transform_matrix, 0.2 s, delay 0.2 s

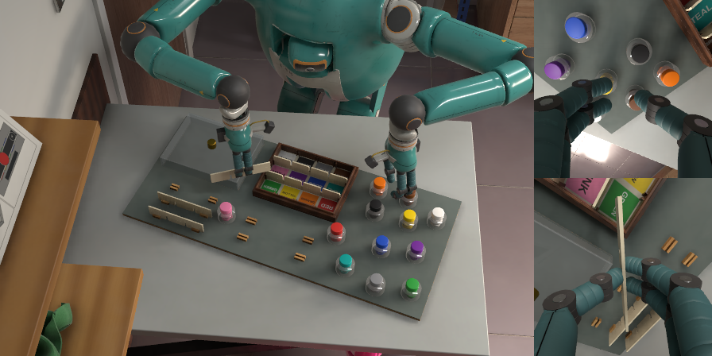R 489 6 110, 6 6 -100, 76 64 8, 0, tips 0 -7 144, 12 7 146, -12 7 146. L 407 352 147, 0 0 -100, -66 -75 0, 22, tips 0 20 145, 12 -19 147, -12 -19 147. Base. Camera 1479 630 1577, -53 -30 -79, -45 89 -3
right matrix: -0.646 0.761 0.062 0.489 0.763 0.644 0.057 0.006 0.004 0.085 -0.996 0.110; gripper: 0.000; thumb: 0.000 -0.007 0.144; index: 0.012 0.007 0.146; middle: -0.012 0.007 0.146
left matrix: 0.749 -0.663 0.004 0.407 -0.663 -0.749 -0.004 0.352 0.005 0.000 -1.000 0.147; gripper: 0.022; thumb: 0.000 0.020 0.145; index: 0.012 -0.019 0.147; middle: -0.012 -0.019 0.147
base: 0.000 0.000 0.000

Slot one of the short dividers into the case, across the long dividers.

right matrix: -0.837 0.545 0.047 0.461 0.547 0.833 0.082 0.060 0.005 0.094 -0.996 0.111; thumb: 0.000 0.020 0.128; index: 0.012 -0.015 0.134; middle: -0.012 -0.015 0.134
left matrix: 0.749 -0.663 0.004 0.407 -0.663 -0.749 -0.004 0.352 0.006 0.001 -1.000 0.147; index: 0.012 -0.020 0.147; middle: -0.012 -0.020 0.147
